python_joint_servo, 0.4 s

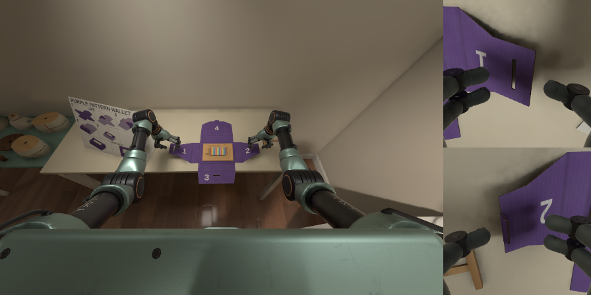R joints 34 2 56 15 -90 -92, 590 -204 53, 0 23 -97, -1 97 23, 54, tips 0 -36 134, 12 35 135, -12 35 135. L joints 32 11 59 22 -92 -95, 582 283 65, 0 -23 -97, -1 97 -23, 53, tips 0 35 133, 12 -35 135, -12 -35 135. Torso joints 797. Base. Head 0 57. Camera 126 0 765, 54 0 -84, 0 -100 0
right.servo_j([0.586, 0.039, 0.974, 0.262, -1.566, -1.606])
right.gripper.move(0.054)
right.move_thumb(0.000, -0.036, 0.134)
right.move_index(0.012, 0.035, 0.135)
right.move_middle(-0.012, 0.035, 0.135)
left.servo_j([0.566, 0.192, 1.022, 0.388, -1.614, -1.651])
left.gripper.move(0.053)
left.move_thumb(0.000, 0.035, 0.133)
left.move_index(0.012, -0.035, 0.135)
left.move_middle(-0.012, -0.035, 0.135)
torso.move(0.797)
base.move(0.000, 0.000, 0.000)
head.move(-0.001, 0.993)

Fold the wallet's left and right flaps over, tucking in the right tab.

right.servo_j([0.588, 0.041, 0.950, 0.275, -1.547, -1.613])
right.gripper.move(0.062)
right.move_thumb(0.000, -0.042, 0.141)
right.move_index(0.012, 0.042, 0.143)
right.move_middle(-0.012, 0.042, 0.143)
left.servo_j([0.567, 0.191, 1.005, 0.398, -1.600, -1.657])
left.gripper.move(0.064)
left.move_thumb(0.000, 0.043, 0.141)
left.move_index(0.012, -0.043, 0.143)
left.move_middle(-0.012, -0.043, 0.143)
